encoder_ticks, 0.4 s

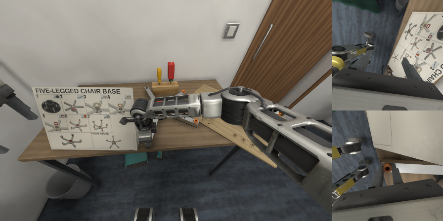R joints 74 -2 -100 78 -104 78 -13, 386 86 48, 0 0 -100, 99 11 0, 22. L joints 104 93 -78 131 -73 109 138, 269 360 303, 0 0 -100, 99 12 0, 84. Torso joints 433. Base. Head 0 46. Camera 120 0 527, 69 0 -72, 0 -100 0
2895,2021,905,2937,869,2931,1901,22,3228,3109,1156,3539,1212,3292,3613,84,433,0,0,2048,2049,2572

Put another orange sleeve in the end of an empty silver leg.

2893,2020,904,2934,868,2929,1899,37,3228,3108,1156,3539,1212,3292,3613,44,433,0,0,2048,2049,2572
